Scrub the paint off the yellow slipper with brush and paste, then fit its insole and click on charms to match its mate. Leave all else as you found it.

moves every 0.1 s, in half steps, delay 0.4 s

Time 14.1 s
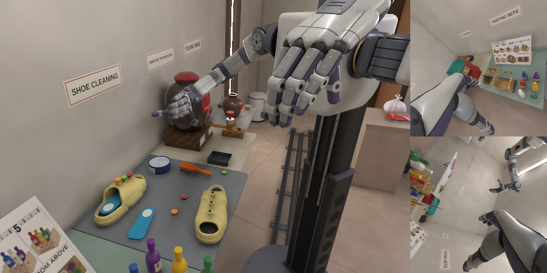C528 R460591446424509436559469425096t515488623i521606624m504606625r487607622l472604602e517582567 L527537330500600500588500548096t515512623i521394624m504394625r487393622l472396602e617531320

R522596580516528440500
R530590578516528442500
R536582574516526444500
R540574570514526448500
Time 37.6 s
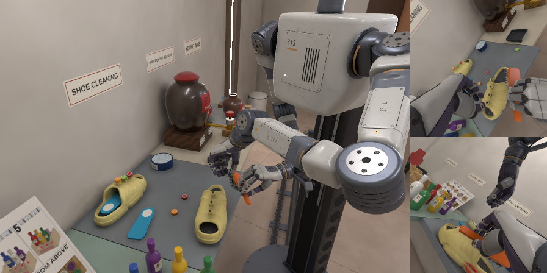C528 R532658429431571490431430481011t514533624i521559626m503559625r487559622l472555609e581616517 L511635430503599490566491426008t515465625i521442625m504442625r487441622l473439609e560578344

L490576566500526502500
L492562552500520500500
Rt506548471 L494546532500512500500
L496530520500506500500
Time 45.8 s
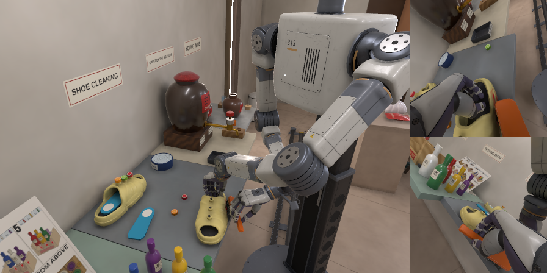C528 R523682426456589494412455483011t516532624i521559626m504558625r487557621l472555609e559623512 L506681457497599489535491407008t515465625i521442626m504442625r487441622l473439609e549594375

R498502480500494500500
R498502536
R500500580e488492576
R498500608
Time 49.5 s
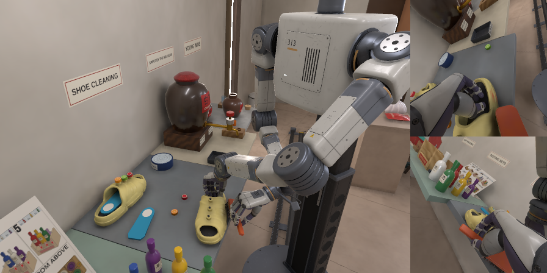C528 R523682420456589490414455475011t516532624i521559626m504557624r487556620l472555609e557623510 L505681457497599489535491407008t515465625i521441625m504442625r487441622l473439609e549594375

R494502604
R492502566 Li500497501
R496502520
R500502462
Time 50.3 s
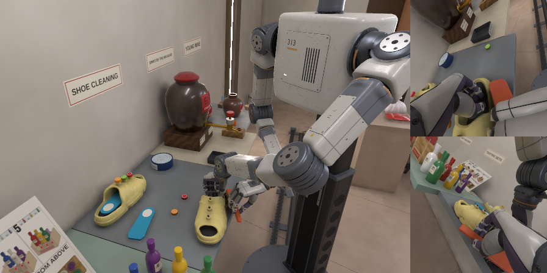C528 R523682437456589490414455475011t515532624i521559626m504558624r487556621l472555609e556620524 L505681457497599489535490407008t515465625i521442625m504442625r487441622l473439609e549594375

R498500480
R500500538
R502500580
R498502608
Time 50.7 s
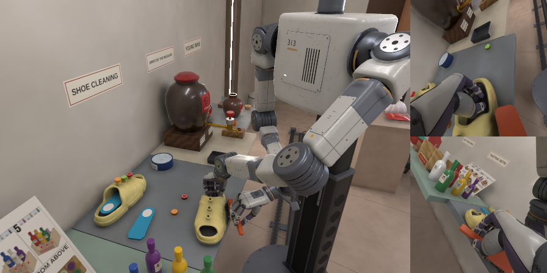C528 R523682418456589490414455476011t516532624i521559626m504557624r487556621l472555609e557623507 L505681457497599489535491407008t515465625i521442625m504442625r487441622l473439609e549594375

R494502606
R492502568 Li501497501
R498500522
R512496470500508500500
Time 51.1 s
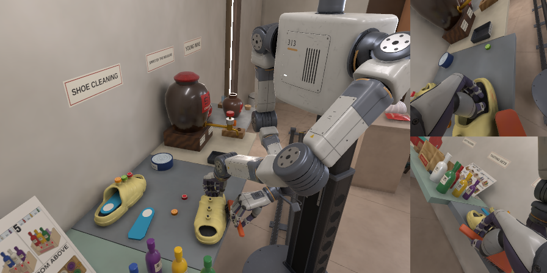C528 R523682426456589490414455475011t516532624i521559626m504557624r487556621l472555609e556622518 L505681457497599489535491407008t515465625i521442625m504442625r487441622l473439609e549594375

R530486438500516504500
R544456436496514516500e540512426
R550428458494508530500r501492497e532504452
R542422482494504534500
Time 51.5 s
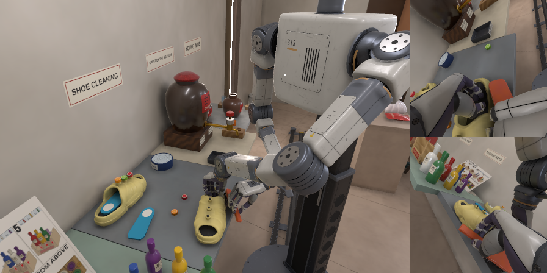C528 R522682438456589490414455475011t516532624i521559626m504558624r487556621l472555609e556620526 L505681457497599489535490407008t515465625i521442625m504442625r487441622l473439609e549594375

R534430492496502530500
R522452496498500522500 Li500497501
R516468496498500514500
R508486496
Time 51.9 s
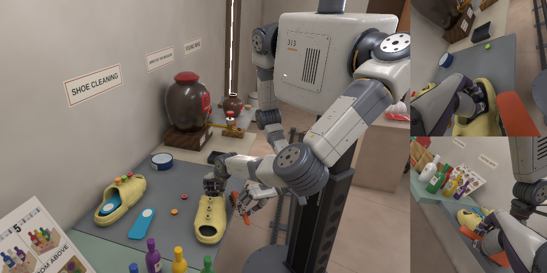C528 R529674427447584492417446483011t514532624i521558626m504558625r487558622l472555609e562622514 L505681457497599489535491407008t515465625i521441626m504442625r487441622l473439609e549594375

R504494498500500502500
R500498500
hold
Li500496501
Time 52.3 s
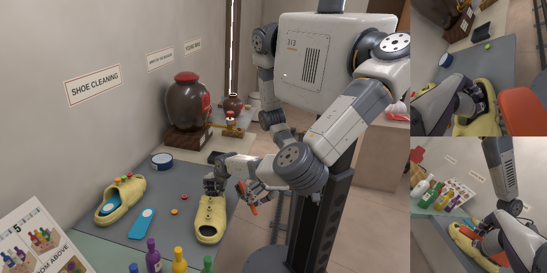C528 R534663426434574491427433485011t514532624i521558626m504558625r487558622l472555609e566622512 L505681457497599489535491407008t515465625i521442625m504442625r487441622l473439609e549594375

Li500495501
hold
L500502496
L500492496i501495502
L500472498
L500450504
L500436504i500503499
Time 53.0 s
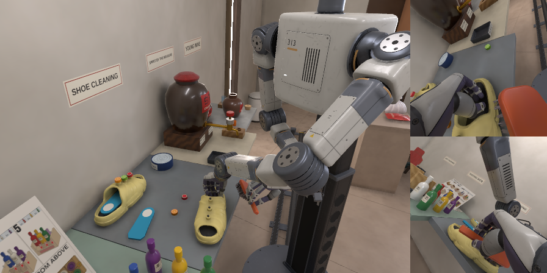C528 R535662426433574491428433485011t514532624i521558626m504558625r487558622l472555609e566621512 L506681457497599489535490407008t515465625i521442625m504442625r487441622l473439609e549594375

L500434500i499504499
R496492506500498500500 L496430486502500498500
R490476516500496498500t505548472r502491496 L492420474504500498500e490454454
R478470538502492494500 L484408454506500498500e494440438
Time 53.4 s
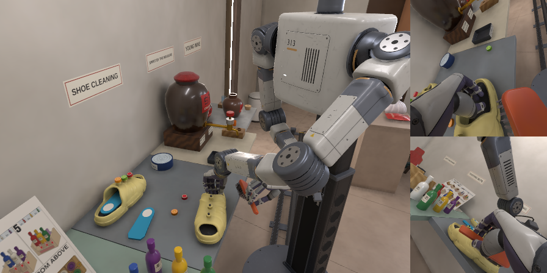C528 R535662426433574491428433485011t514532624i521558626m504558625r487558622l472555609e566622512 L506676457498599488535490407010t515465625i522437627m504442625r487441622l473439609e548592373

R464474560502486488500 L480408432506500498500e502434428
R448484582504480482500 L472418410508500498500
R440494594506476478500 L468434396508500498500
R436504600508474476500e410442630 L466454392508500498500
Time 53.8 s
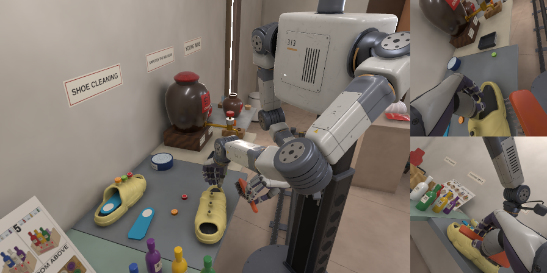C528 R533659428434574490427433484011t514532624i521558626m504558625r487558622l472555609e564621518 L505659454498599490535491407008t515465625i521441626m504442625r487441622l473439609e546583363

R436510602508474478500e400426624 L466470390508500498500
R434514602508474478500 L468486396506500498500
R434518604510474478500 L472498410506500498500
R434522604512474478500 L480508434
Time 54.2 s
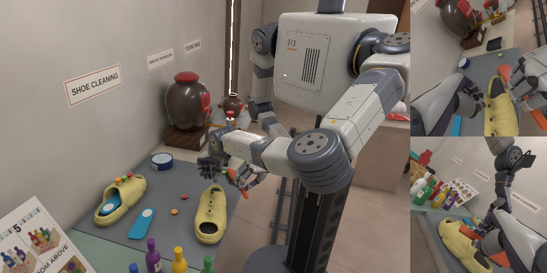C528 R525657441444582485423442474011t514532624i521558626m504558625r488558622l472555609e555616536 L500645439499600495535495406008t515465625i521441626m504442625r487441622l473439609e549574351

R436526602514474478500 L488514460
R436528600514474478500 L494514480
R436530598514474480500 L498510492
R436532598516474480500
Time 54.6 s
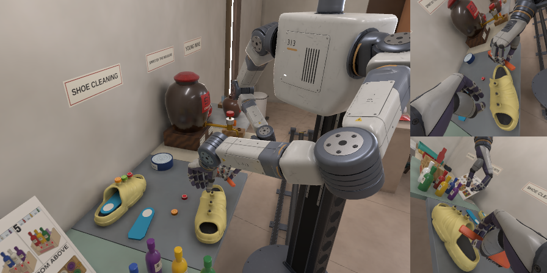C528 R512660464463591481421458454011t514532624i521558626m504558625r488558622l472555609e531594563 L493641417500600500535500406008t515465625i521441626m504442625r487441622l473439609e558570341

R438534596518474480500 L500502500
R438538596518474482500
R440540592518474482500
R448540582516476484500e480470500
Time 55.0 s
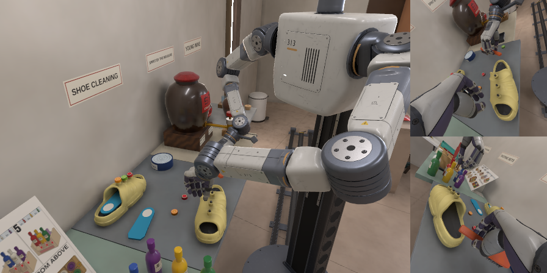C528 R500666483480597484426475437011t514532624i521558626m504558625r488558622l472555609e518573572 L492644413500600500535500406008t515465625i521441626m504442625r487441622l473439609e558571341

R456540568514480488500e486488496
R470538550510486492500
R480534534506492496500
R490526520504496498500
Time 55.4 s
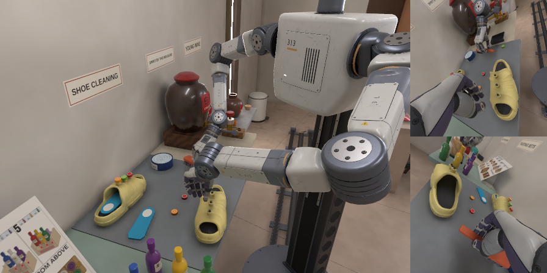C528 R489674502495600494437492423011t514532624i521558626m504558625r488558622l472555609e512562574 L492644413500600500535500406008t515465625i521441626m504442625r487441622l473439609e558571341

R498518508
R498510502
hold
hold
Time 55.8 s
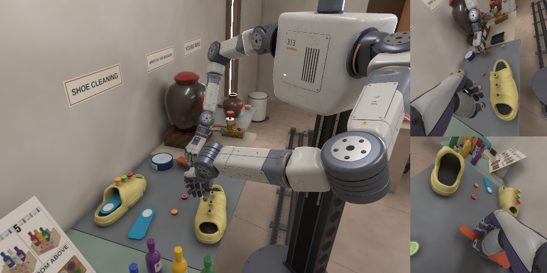C528 R483680511500600499443500418011t514532624i521558626m504558625r488558622l472555609e512564573 L492644413500600500535500406008t515465625i521441626m504442625r487441622l473439609e558571341

hold
Rt506548472
hold
R502498500
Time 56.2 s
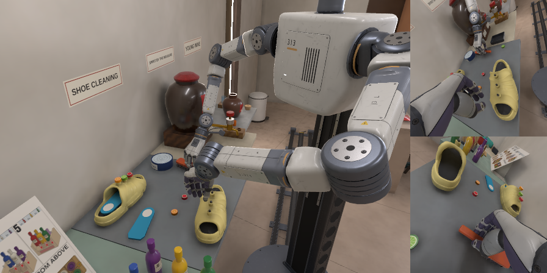C528 R483683512500600500444500417011t514532624i521558626m504558625r488558622l472555609e513566573 L492644413500600500535500406008t515465625i521441626m504442625r487441622l473439609e558571341

hold
hold
hold
Rt501527490i499481492m501493497r500496498
R500498500t500500501i500499500m500499500r500499500
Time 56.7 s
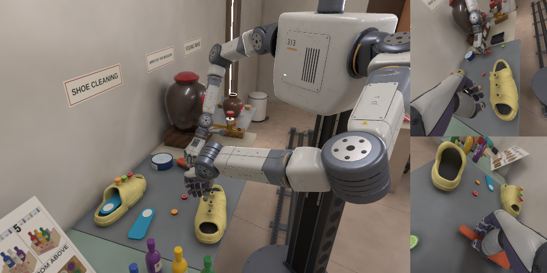C528 R483683512500600500444500417011t515532624i521558626m504558625r488558622l472555609e513566573 L492644413500600500535500406008t515465625i521441626m504442625r487441622l473439609e558571341

Rt500498500i500502500m500502500r500502500l500502500
R500496500t500497499i499505500m500505500r500505500l500505500
R500490500t500493498i499511499m500511500r500506499l500511500
R498478498t500481499i499522499m500522500r500521500l500522500
R494464490500504500500t500474499i500529499m500528500r500527501l500528500
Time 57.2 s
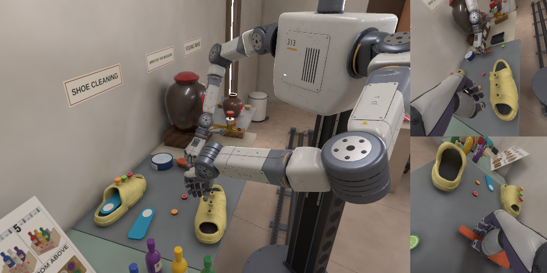C528 R483683512500600500444500417013t515530625i522558626m504558625r487558622l472555609e513565573 L492644413500600500535500406008t515465625i521441626m504442625r487441622l473439609e558571341

R488456480498508500500t500479500l500526498
R476456464498518500500t500489500m500511500r500514499
R466460448500526500500i500503500
R454464430500534500500l500502499
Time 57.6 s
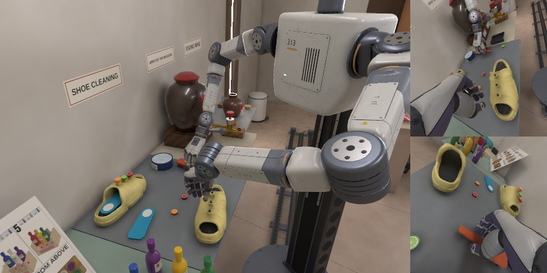C528 R483680512500600500444500417044t515517624i520576626m504576625r487573622l472573610e511562573 L492644413500600500535500406008t515465625i521441626m504442625r487441622l473439609e558571341

R444468414500540498500
R440474404500544498500t500501500
R438480398502546498500l501500500
R438488398502546500500l501499501
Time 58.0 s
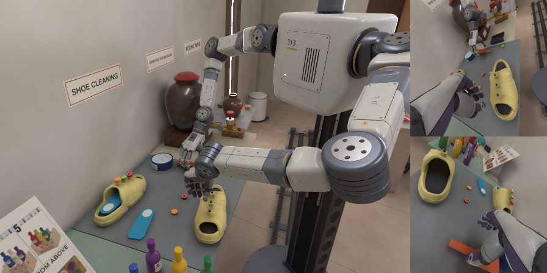C528 R477671504500600500433500426076t515501624i521592625m504592625r487592621l472593608e506559571 L492644413500600500535500406008t515465625i521441626m504442625r487441622l473439609e558571341

R434492398500546500500e462574424
R434496398500546500500l500501500e460574410
R434500398500546502500e464572400
R434506396500546502500e470572388
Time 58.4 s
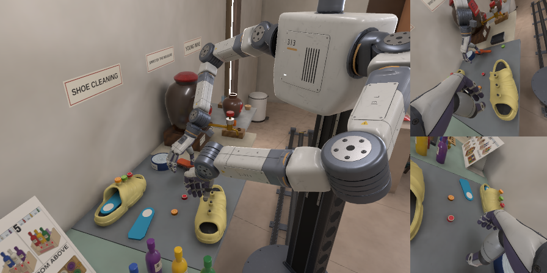C528 R466666485501600500414501449076t515501624i521592625m504592625r487593621l473594607e500570562 L492644413500600500535500406008t515465625i521441626m504442625r487441622l473439609e558571341

R434512398500546502500e474568376
R438520404500544500500e482560372
R442528410500542500500e488550370
R454534428500534502500
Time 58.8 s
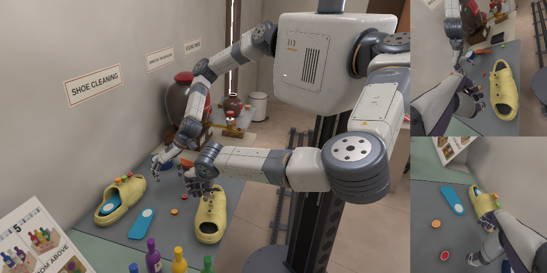C528 R454666468501600500403501474076t515501624i521592625m504592625r487593621l473594607e494581548 L492644413500600500535500406008t515465625i521441626m504442625r487441622l473439609e558571341

R464538444500528502500
R478536468500516502500
R488528484500508502500
R496518496
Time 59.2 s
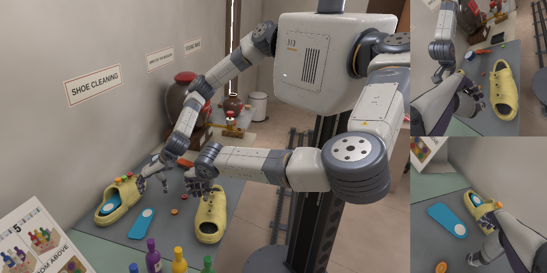C528 R440671446501600499400501508076t515501624i521592625m504592625r487593621l473595607e490595517 L492644413500600500535500406008t515465625i521441626m504442625r487441622l473439609e558571341

R498510498
hold
R500502500
hold
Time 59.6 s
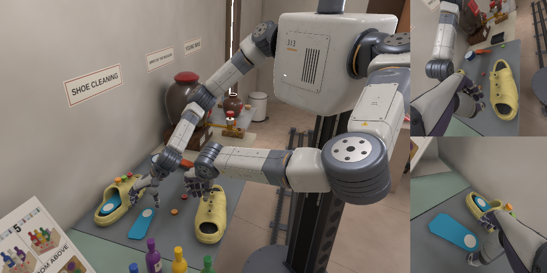C528 R436676440500600499402501518076t515501624i521592625m504592625r487593621l473595607e491597508 L492644413500600500535500406008t515465625i521441626m504442625r487441622l473439609e558571341

hold
hold
R500514500
R500530500
R500542498
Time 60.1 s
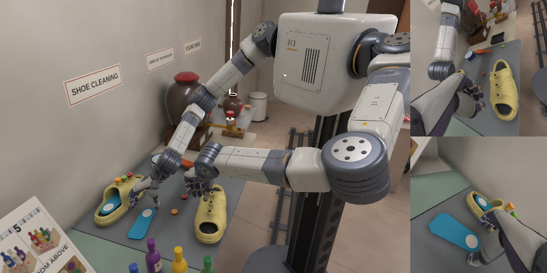C528 R436678440500600499402500518076t515501624i521592625m504592625r487593621l473595607e491598508 L492644413500600500535500406008t515465625i521441626m504442625r487441622l473439609e558571341

R500542500
R500536498
R500528502
R500518500
R500512500
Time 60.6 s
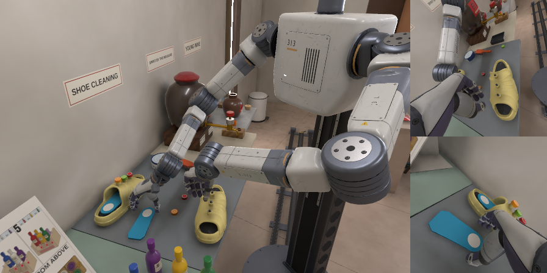C528 R436683440500600499402500518076t515501624i521592625m504592625r487593621l473595607e492599505 L492644413500600500535500406008t515465625i521441626m504442625r487441622l473439609e558571341

hold
hold
hold
R502504500t500506500i500494500m500495500r500494500l500496502
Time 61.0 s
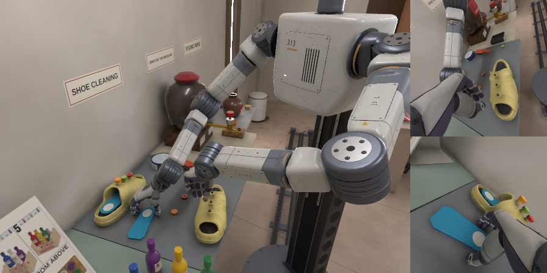C528 R436688440500600499402500518076t515501624i521592625m504591625r487593621l473595607e494601502 L492644413500600500535500406008t515465625i521441626m504442625r487441622l473439609e558571341

R502500502
Rt500506500i500494500r500494500
Rt500506500i500494500m500495500r500495500l500494501
Rt500505500i500494500m500495500r500495500
Rt500505500i500495500r500495500l500495500
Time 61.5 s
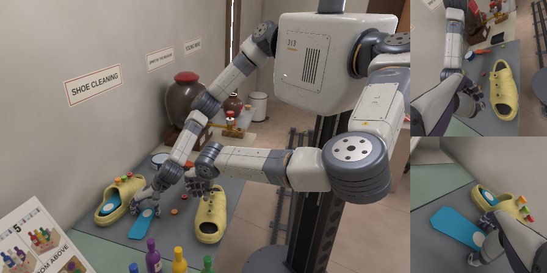C528 R436688440499600499402499518074t515502624i521591625m504591625r487591621l473594608e494601502 L492644413500600500535500406008t515465625i521441626m504442625r487441622l473439609e558571341

Rt500505500i500495500m500495500r500495500l500496500
Rt500505500i500495500m500495500r500495500l500496500
Ri500495500r500495500l500496500
Rt500499500i501500500m500496500r500495500l500496500
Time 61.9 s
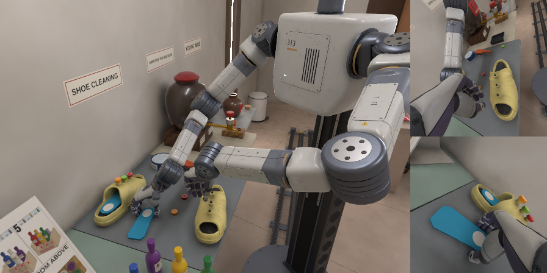C528 R436688440500600499402500518058t515510624i521582625m504584625r487583621l473585609e494601502 L492644413500600500535500406008t515465625i521441626m504442625r487441622l473439609e558571341

Ri500501500m500496500r500495500l500496500
Rt500503500i500499500m500501500r500498500l500497500
Rt501509500i500496500m500501500
Rt501513499i500494500m501500500
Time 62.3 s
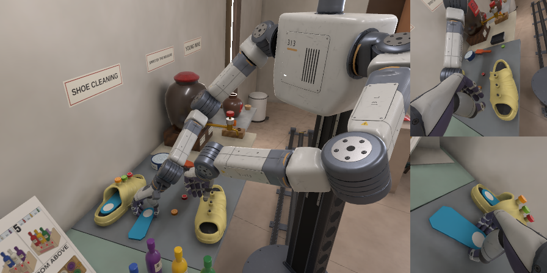C528 R436688440500600499402500518052t515512624i521580625m504579625r488577621l473581609e494601502 L492644413500600500535500406008t515465625i521441626m504442625r487441622l473439609e558571341

Rt501512499m500497500
R502492502t500512498i500492499m500496499r500498500l500498500
R508478504t500512499m500495499e490490520
R518458510
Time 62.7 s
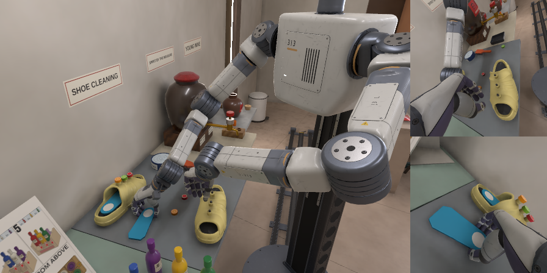C528 R436688440500600499402500518052t515512624i521580625m504579625r488574621l473577609e494601502 L492644413500600500535500406008t515465625i521441626m504442625r487441622l473439609e558571341

R532442518m500496500r500498500
R548430530
R562420538
R572416544e498474584
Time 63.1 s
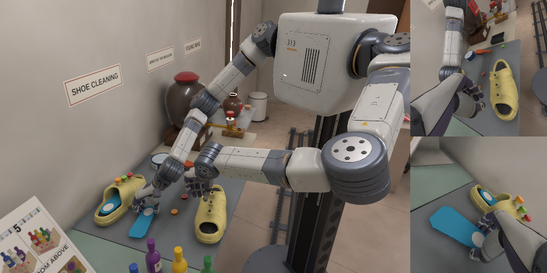C528 R438684441500600499402500518050t515514624i521579625m504578625r487573622l473575609e493600506 L492644413500600500535500406008t515465625i521441626m504442625r487441622l473439609e558571341

R576414546500498498500
R580418548
R584422550
R586426550e510474564
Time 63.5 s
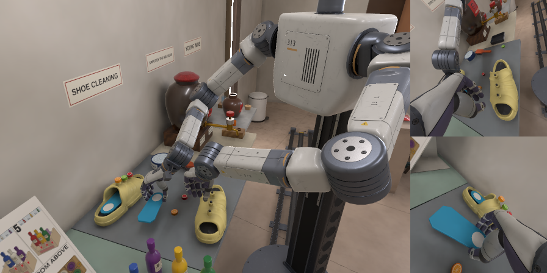C528 R447671447500600499402500518050t515514625i521579625m504578625r487573622l473575609e492598517 L492644413500600500535500406008t515465625i521441626m504442625r487441622l473439609e558571341

R590430554e510472560
R594440556e514474558
R598450558502498498500e520478554
R602464560e526482552
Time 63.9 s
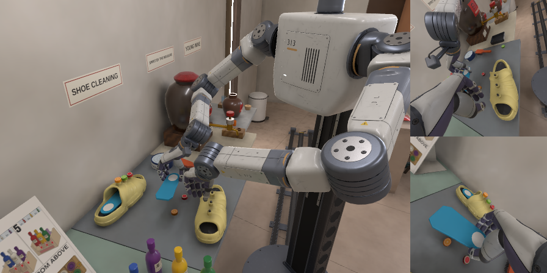C528 R463655456500600499401500517050t515514625i521579625m504578625r487573622l473575609e493592533 L492644413500600500535500406008t515465625i521441626m504442625r487441622l473439609e558571341

R604484562500498500500e530486550
R600516560
R590552552
R570584540
